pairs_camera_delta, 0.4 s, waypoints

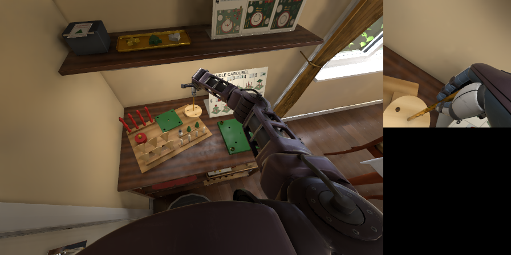R 15 -195 761, -3 56 83, -6 -83 55, 0, tips 13 34 105, 20 47 106, 5 43 105, -8 34 51, -18 33 47. Base. Camera 778, 0 -54 -84

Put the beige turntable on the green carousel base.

position x=+66 y=+2 z=-29 rotation rx=-0.8 ry=+9.0 rz=+16.4 thumb thumb_x=+1 thumb_y=+5 thumb_z=-1 index index_x=-1 index_y=-4 index_z=-1 middle middle_x=+0 middle_y=-1 middle_z=-1 ring ring_x=+0 ring_y=-1 ring_z=+1 little little_x=+1 little_y=+0 little_z=+1 | base forward=+0 left=+0 turn_left=+0.0
